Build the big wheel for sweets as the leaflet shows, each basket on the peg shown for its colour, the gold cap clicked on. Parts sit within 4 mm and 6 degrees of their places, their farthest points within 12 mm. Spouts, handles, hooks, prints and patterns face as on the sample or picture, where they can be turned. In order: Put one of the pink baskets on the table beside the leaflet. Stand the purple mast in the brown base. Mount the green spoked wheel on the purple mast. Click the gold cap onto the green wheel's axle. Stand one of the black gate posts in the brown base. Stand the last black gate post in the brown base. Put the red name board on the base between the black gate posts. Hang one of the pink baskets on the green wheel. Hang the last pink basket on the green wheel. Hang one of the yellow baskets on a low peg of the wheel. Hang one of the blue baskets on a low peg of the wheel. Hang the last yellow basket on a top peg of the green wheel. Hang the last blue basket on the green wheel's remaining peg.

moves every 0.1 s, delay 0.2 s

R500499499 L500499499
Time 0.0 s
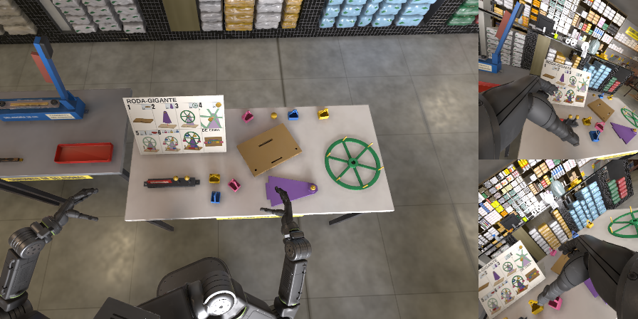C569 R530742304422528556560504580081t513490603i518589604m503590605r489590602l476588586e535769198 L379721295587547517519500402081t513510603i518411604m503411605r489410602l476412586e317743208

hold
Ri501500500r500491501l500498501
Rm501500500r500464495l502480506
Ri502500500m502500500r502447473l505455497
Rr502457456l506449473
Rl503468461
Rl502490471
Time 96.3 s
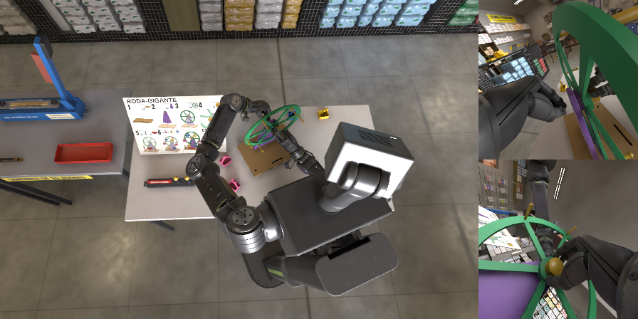C569 R540750380451504587455413478038t513514605i520565605m505565605r491535548l482534544e623751295 L531750394539590478418522447000t512466604i518458605m504459605r490458602l477456592e469718324

Rr500501504
Rl500500501
Rl500500501
Rr500500502l500500501
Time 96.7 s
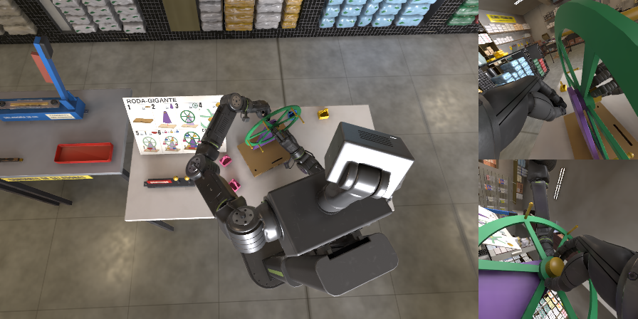C569 R540750380451504587455413478040t513513605i520565605m505566605r491535553l482533547e623751295 L531750394539590478418522447000t512465604i518458605m504459605r490458602l477456592e469718324

Rl501500501
Rl501500501
R500500498r500499501l500500501
R505499491l500500501 L495499506
R511499480t500502500i500499500l500500502 L487499515501498500500
R516499469499500499500 L476495514503493499500
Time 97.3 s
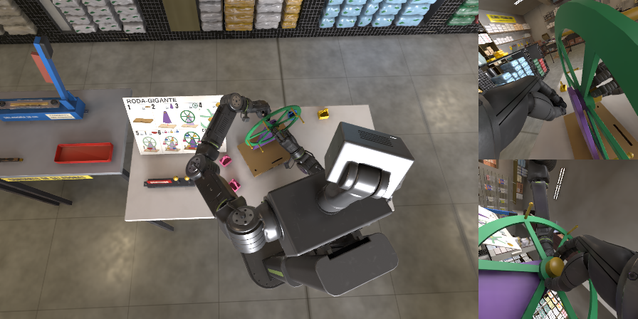C569 R541750380451504587455413478040t513513605i520565605m505566605r492534555l482533549e623751295 L531750395539590478418522447000t512465604i518458605m503459605r490458602l477456592e469718324

R517499461498499498500t500509499i499496500m500497500r500500499l501500500 L466491504505487498500e474499482
R509502464493498496500t500503500r501500500l501500500 L459488491506482498500e460504465
R497507473487497493500t500505499r500500499 L456486482507479498500e454505454
R490512484482495491500t500499500m500500501r500500501 L455485479507478497500
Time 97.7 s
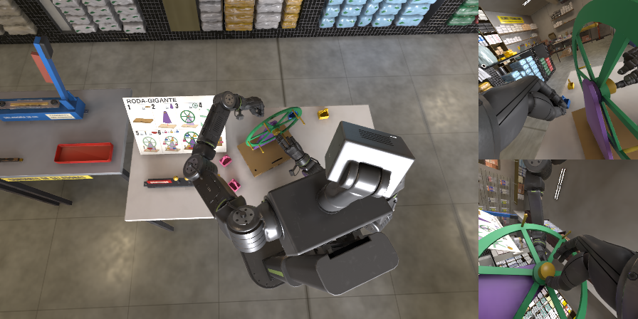C569 R546751369450508587453414481032t513519604i520562605m505563605r492534555l482533550e630746285 L521748398542590487426526438000t512465604i518458605m503459605r490458602l477456592e463718320

R491515492480494490500t500498500m500499500 L455485481507478497500
R495517497479493490500 L454485484507478497500
R499518499479493490500t500499500 L453484486507478497500
R500517499481493492500m500499500 L451483486507479497500
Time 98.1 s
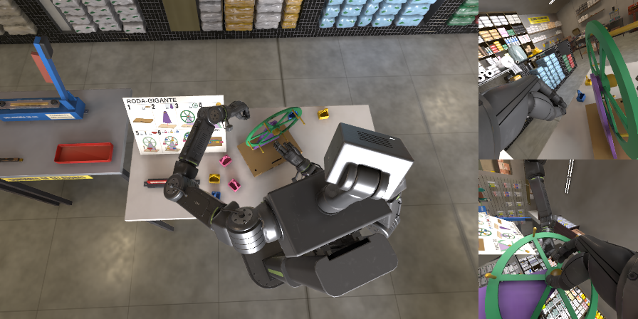C569 R543756365447532579444417496032t513517604i519561605m505562605r492534556l483533550e634744285 L505743392545589507445534423000t512465604i518458605m503459605r490458602l477456592e449719303

R501514499484494493500 L449482485508479497500
R501509499490496495500 L447482485508479498500
L445481485508478498500
L444480485508478497500e482480457
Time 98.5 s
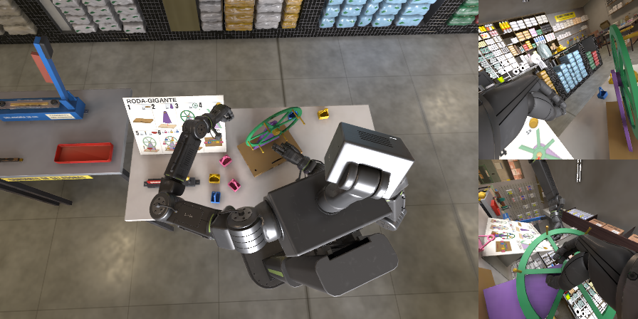C569 R542762364446551567437423508031t513517604i519561605m505561605r492534556l483533550e641743291 L488737388544586526467543416000t512465604i518458605m503459605r490458602l477456592e441716287

R501500499499500500500 L444480486508479497500
L449481487507481498500
L458485489506484498500
R501500500 L472489493504489499500
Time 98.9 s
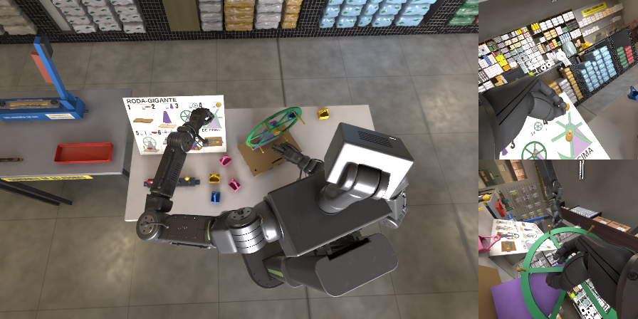C569 R542763364446553566436424509031t513517604i519561605m505561605r492534556l483533550e641743292 L468730384538581544490551415000t512465604i518458605m503459605r490458602l477456592e435709272

hold
L496497499501498500500
L500499499
hold
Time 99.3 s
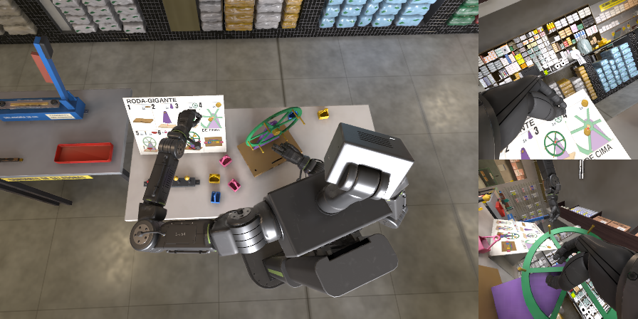C569 R542763364446553565436424509031t513517604i519561605m505561605r492534556l483533550e641743292 L461727383534579551499554416000t512465604i518458605m503459605r490458602l477456592e434706268

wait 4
L502500500
hold
hold
L501499499
hold
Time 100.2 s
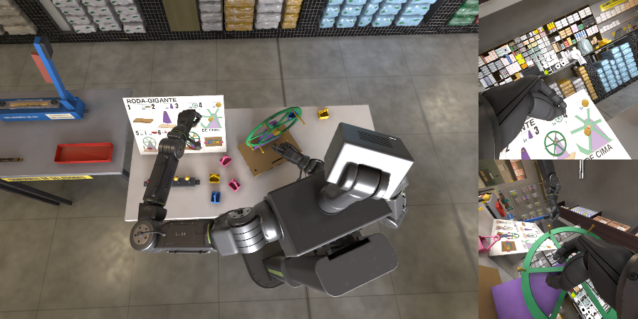C569 R542763364446553566436424509031t513517604i519561605m505561605r492534556l483533550e641743292 L461727383534579551499554416000t512465604i518458605m503459605r490458602l477456592e434707268

hold
B500501500
B500505500
B499513500
B499522500
B499530500
B498537500
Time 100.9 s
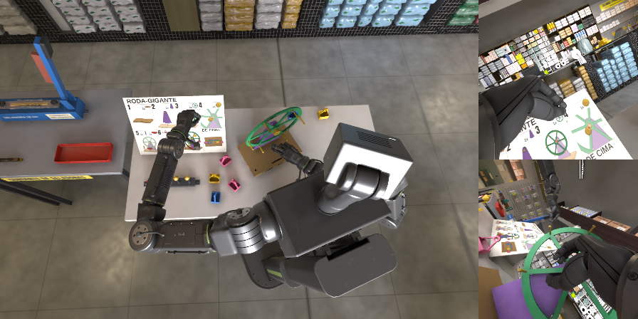C569 R540763363446553565436423509031t513517604i519561605m505561605r492534556l483533550e636743290 L458727382534579551499554416000t512465604i518458605m503459605r490458602l477456592e429706265

B498543500
B498548500
B498553500
B497558499
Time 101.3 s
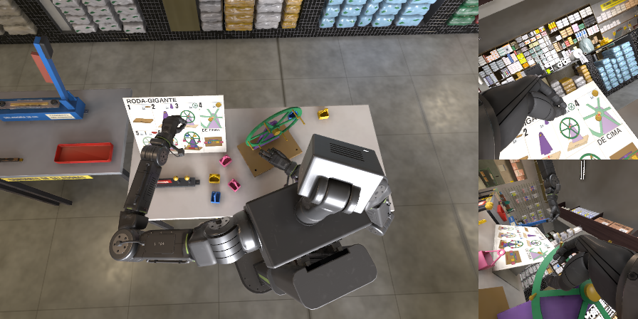C569 R524763355446553565436424509031t513517604i519561605m505561605r492534556l483533550e619743282 L442727374534579551499554416000t512465604i518458605m503459605r490458602l477456592e412706258

B497561499
B497562500
B497563500
B497563500
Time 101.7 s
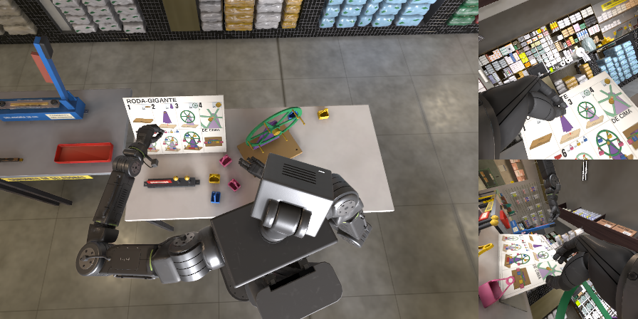C569 R500763345446553566436424509031t513517604i519561605m505561605r492534556l483533550e595743271 L419727363534579551499554416000t512465604i518458605m503459605r490458602l477456592e388706247

B497562500
B497559500
B497555500
B498551500
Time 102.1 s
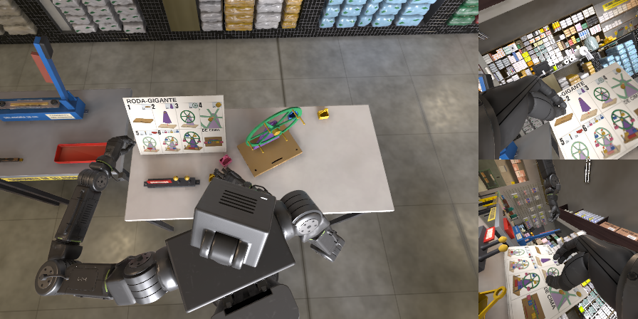C569 R475763333446553566436424509031t513517604i519561605m505561605r492534556l483533550e571743259 L393727351534579551499554416000t512465604i518458605m503459605r490458602l477456592e364706235

B498546500
B498539499
B499532499
B499525500
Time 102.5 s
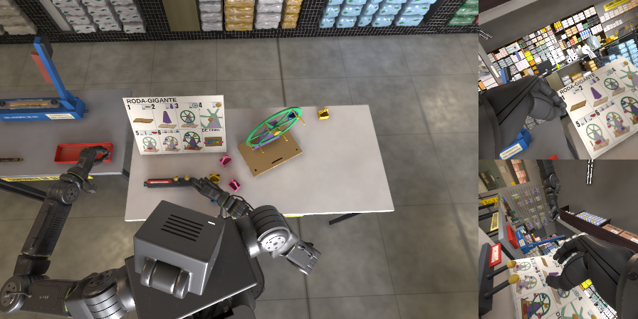C569 R455763324446553566436424509031t513517604i519561605m505561605r492534556l483533550e552743251 L373727342534579551499554416000t512465604i518458605m503459605r490458602l477456592e345707227

B499518500
B499509500
hold
hold
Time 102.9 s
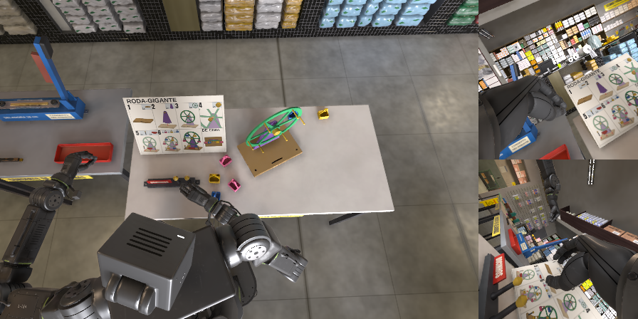C569 R446763320446553566436424509031t513517604i519561605m505561605r492534556l483533550e545743247 L364727338534579551499554416000t512465604i518458605m503459605r490458602l477456592e337707224

hold
hold
hold
hold
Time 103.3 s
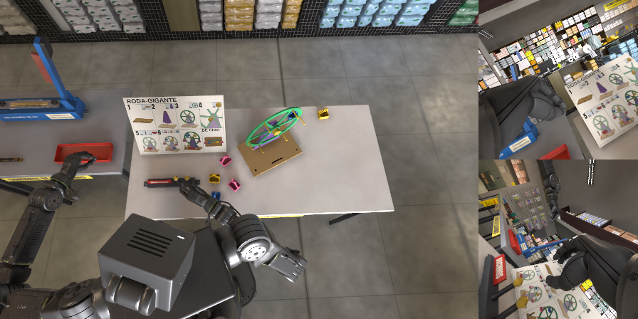C569 R447763320446553566436424509031t513517604i519561605m505561605r492534556l483533550e545743247 L365727339534579551499554416000t512465604i518458605m503459605r490458602l477456592e338707224

hold
hold
R493503506496499497500
R483506512492499494500
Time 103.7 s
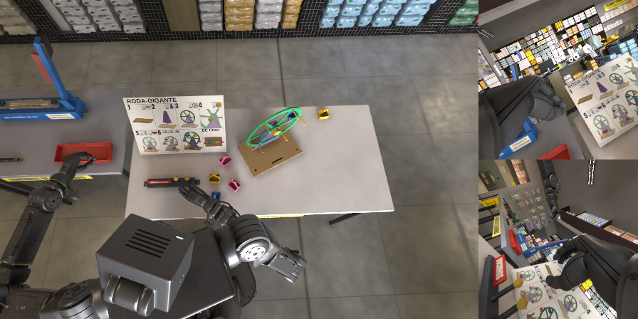C569 R446763320446553566436424509031t513517604i519561605m505561605r492534556l483533550e545743247 L365727338534579551499554416000t512465604i518458605m503459605r490458602l477456592e338706223

R474509519487499491500
R471511521483499488500
R473511522482499487500
R476510520481499486500
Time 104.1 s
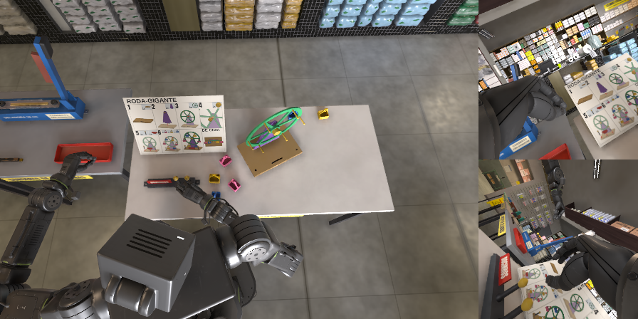C569 R440766324450563559430430516031t513517604i519561605m505561605r492534556l483533550e540747257 L365727338534579551499554416000t512465604i518458605m503459605r490458602l477456592e338707223

R480509518481500486500
R483508517481500485500
R487508516481501485500
R489508515482501485500
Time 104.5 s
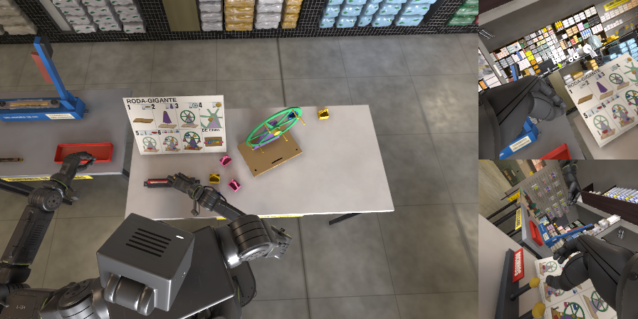C569 R432770330462582543420447529031t513517604i519561605m505561605r492534556l483533550e531751271 L365727338534579551499554416000t512465604i518458605m503459605r490458602l477456592e338706223

R492508513482502485500
R494507512482502485500
R497506511482502485500
R498506509483502485500
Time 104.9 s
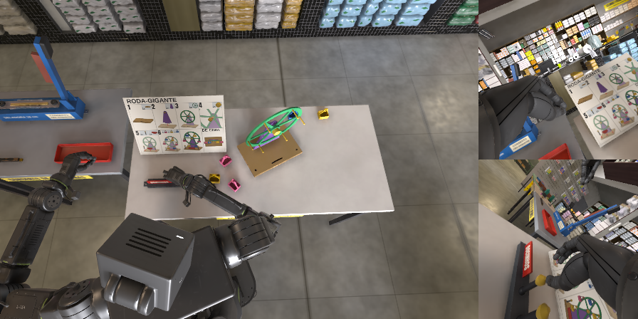C569 R428774335478595524413470539031t513517604i519561605m505561605r492534556l483533550e522751283 L365727338534579551499554416000t512465604i518458605m503459605r490458602l477456592e338706223

R500505508485502487500
R500503506488502489500
R501502503
R501500501496501497500
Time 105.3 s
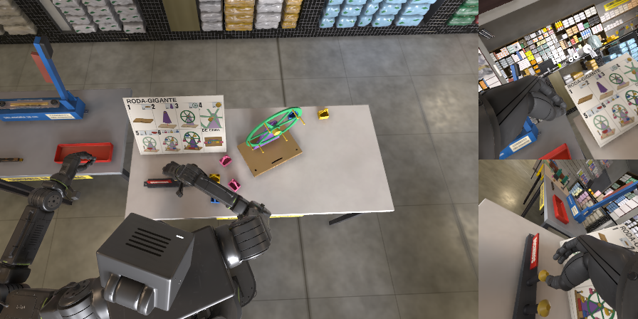C569 R428776338495600505411493545031t513517604i519561605m505561605r492534556l483533550e514750292 L365727338534579551499554416000t512465604i518458605m503459605r490458602l477456592e337706223

hold
hold
hold
hold
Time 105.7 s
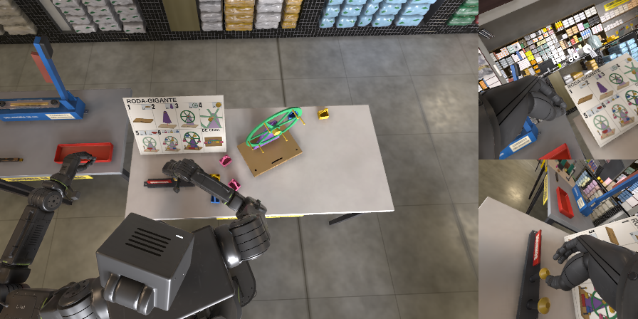C569 R428777338500600500411499546031t513517604i519561605m505561605r492534556l483533550e513750293 L365727338534579551499554416000t512465604i518458605m503459605r490458602l477456592e337706223

hold
hold
R502500500
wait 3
R502507497
R503515495
R504520495
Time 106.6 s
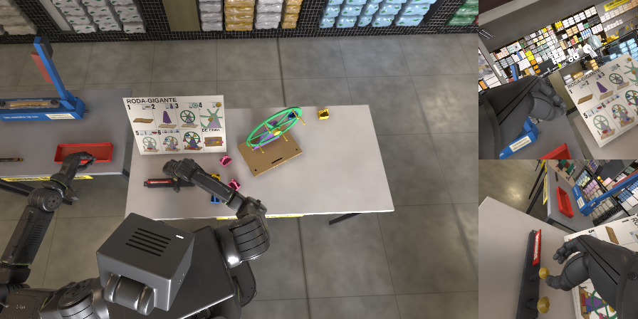C569 R428777338500600500411499546031t513517604i519561605m505561605r492534556l483533550e513750293 L365727338534579551499554416000t512465604i518458605m503459605r490458602l477456592e337706223

R503520497
R502514498
hold
hold
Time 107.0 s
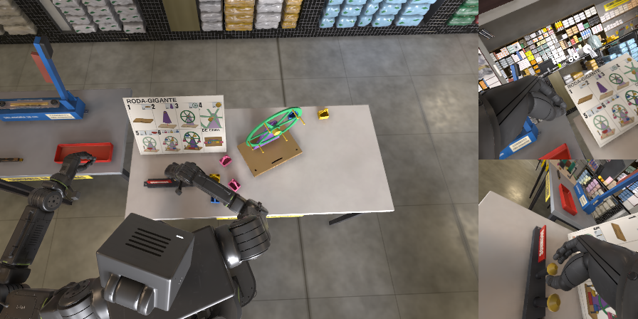C569 R429784337500600500411499546031t513517604i519561605m505561605r492534556l483533550e514750290 L365727338534579551499554416000t512465604i518458605m503459605r490458602l477456592e337706223

Rt500502500i501498500m500498500
Rt500504500i501495500m500496500
Rm500496500
Rt500504500i500495500m500496500
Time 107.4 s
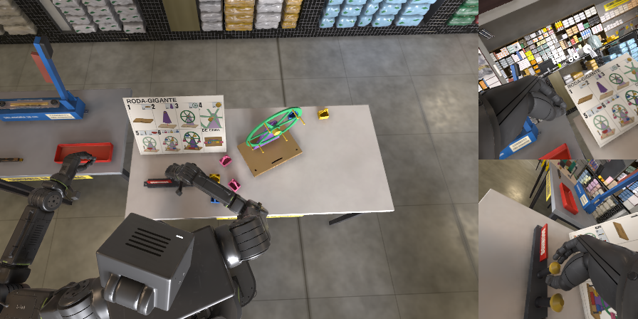C569 R429785337500600500411499546028t513519604i520559605m505560605r492534556l483533550e514750290 L365727338534579551499554416000t512465604i518458605m503459605r490458602l477456592e337706223

Rt500503500i500495500m500496500
Rt500503500i500495500m500496500
Rt500503500i500495500m500495500
Rt500499500i499495500m500495500
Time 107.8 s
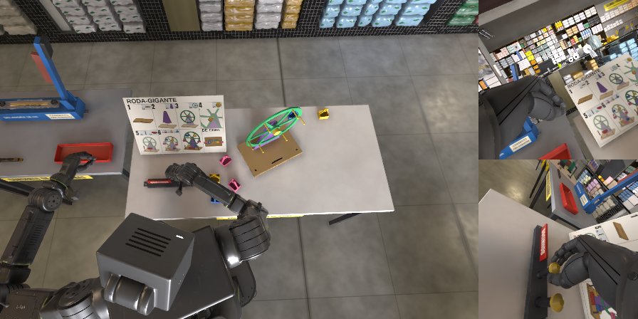C569 R429785337500600500411499546019t513523604i520553605m505555605r492534556l483533550e514750290 L365727338534579551499554416000t512465604i518458605m503459605r490458602l477456592e337706223

Rt500502500i499499500m500499500r500500499
Rt500508498i499498499m500499499r500500498l500500499
Rt501514496i499497498m500498498r500500497l500500498
Ri499495498m500496498
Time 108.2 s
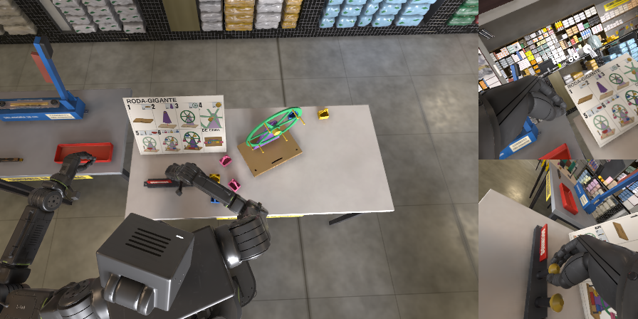C569 R429784337499600500411499546017t513522605i520551606m505553605r492534555l483533550e514750290 L365727338534579551499554416000t512465604i518458605m503459605r490458602l477456592e337706223

Ri499493498m499494498r500500498l500500498
Rt501510498m499493498r500500498l500500498
Rr500500498
Rt501511497i499494498r500500498l500500498
